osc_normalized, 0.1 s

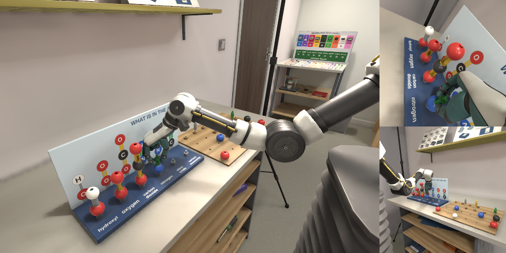R 640 -116 89, 0 0 -100, 87 50 0, 13, tips 15 32 124, 24 60 125, 6 60 125, -10 43 56, -22 42 51. Base. Camera 338 391 520, 29 -84 -46, -95 -32 -2

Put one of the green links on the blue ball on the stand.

[0.000, -0.001, 0.032, 0.000, 0.000, 0.000, 0.57, -0.001, -0.017, 0.002, -0.002, 0.017, 0.001, -0.001, 0.017, 0.001, 0.000, 0.000, 0.000, 0.000, 0.000, 0.000, 0.000, 0.000, 0.000]
